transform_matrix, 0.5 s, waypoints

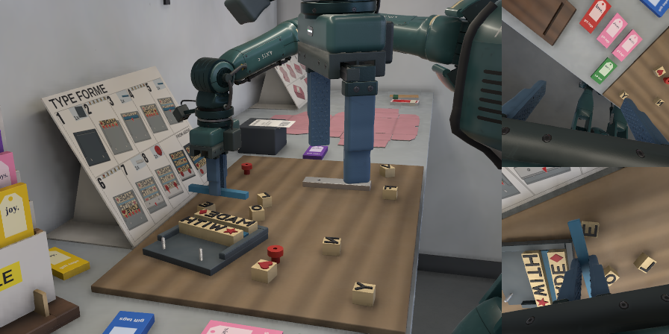R 518 -225 80, 1 0 -100, -38 -92 0, 13. L 353 269 289, 0 0 -100, 18 -98 0, 110. Base. Camera 407 775 430, 5 -95 -30, -100 -4 -3
right matrix: 0.923 -0.384 0.007 0.518 -0.384 -0.923 -0.001 -0.225 0.007 -0.002 -1.000 0.080; gripper: 0.013
left matrix: 0.984 0.179 0.001 0.353 0.179 -0.984 -0.003 0.269 0.000 0.003 -1.000 0.289; gripper: 0.110
base: 0.000 0.000 0.000

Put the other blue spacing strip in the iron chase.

right matrix: 0.851 -0.526 0.007 0.540 -0.526 -0.851 0.003 -0.102 0.005 -0.006 -1.000 0.078; gripper: 0.007
left matrix: 0.984 0.179 0.001 0.353 0.179 -0.984 -0.004 0.270 0.000 0.004 -1.000 0.289
